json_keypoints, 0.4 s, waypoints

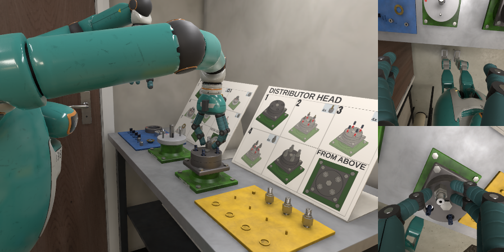R 565 -44 110, 0 1 -100, 50 -87 -1, 26, tips 0 -22 145, 12 22 147, -12 22 147. L 432 173 275, 0 0 -100, 0 -100 0, 126, tips 0 75 145, 12 -74 147, -12 -74 147. Base. Camera 109 -726 355, 48 85 -23, 87 -49 2
{"right": {"points": [564.6, -46.0, 230.3, 553.1, -24.1, 110.6, 576.3, -64.4, 110.0], "thumb": [0.0, -21.9, 145.2], "index": [11.5, 21.6, 146.6], "middle": [-11.5, 21.7, 146.5]}, "left": {"points": [431.9, 172.3, 394.7, 432.0, 99.6, 274.5, 431.8, 245.7, 274.9], "thumb": [0.0, 75.1, 145.4], "index": [11.5, -74.1, 146.5], "middle": [-11.5, -74.1, 146.5]}, "base": [0.0, 0.0, 0.000]}

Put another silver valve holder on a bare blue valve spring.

{"right": {"points": [566.4, -59.6, 277.9, 554.6, -40.0, 158.2, 578.5, -75.5, 157.7], "thumb": [0.0, -19.9, 145.2], "index": [11.5, 20.4, 146.5], "middle": [-11.5, 19.7, 146.5]}, "left": {"points": [431.8, 172.4, 394.8, 431.9, 99.6, 274.6, 431.7, 245.7, 275.0]}}
